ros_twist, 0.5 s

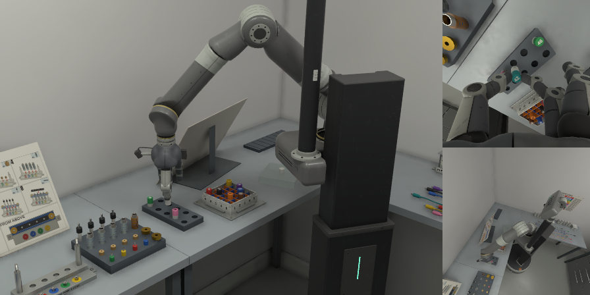R 186 532 103, 6 -2 -100, 95 -30 6, 15, tips 0 -20 175, 30 99 174, 0 18 177, -30 100 174. Camera -1583 871 976, 89 -26 -37, -28 -96 1

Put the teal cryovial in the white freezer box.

twist: {linear: {x: 0.050, y: -0.179, z: 0.029}, angular: {x: 0.00, y: -0.01, z: 0.67}}
gripper: {position: 0.001}
thumb: {thumb_x: 0.000, thumb_y: 0.000, thumb_z: 0.000}
index: {index_x: 0.000, index_y: 0.000, index_z: 0.000}
middle: {middle_x: 0.000, middle_y: 0.000, middle_z: 0.000}
ring: {ring_x: 0.000, ring_y: 0.000, ring_z: 0.000}
